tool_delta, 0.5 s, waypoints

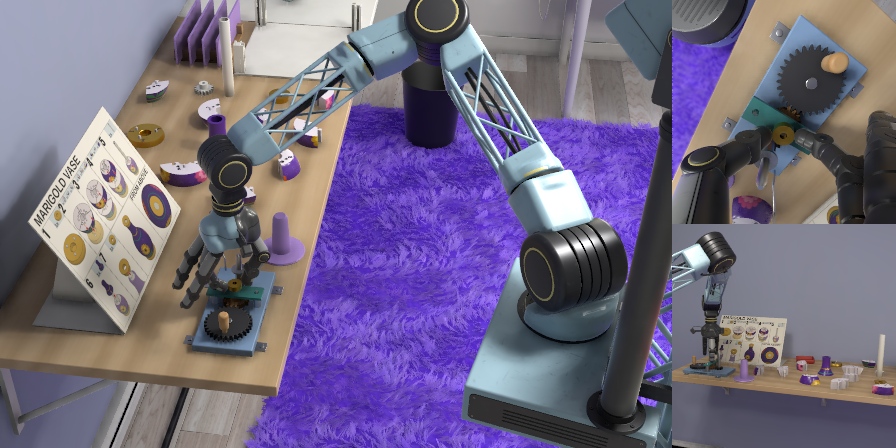R -203 1307 1548, 0 100 0, -93 0 -38, 26, tips 0 -27 176, 30 106 172, 0 23 178, -30 106 171. Base. Camera 1388, 0 60 80, 100 0 0

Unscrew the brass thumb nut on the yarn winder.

R500500500501500604507t500496500i500510493m500505500r500516489
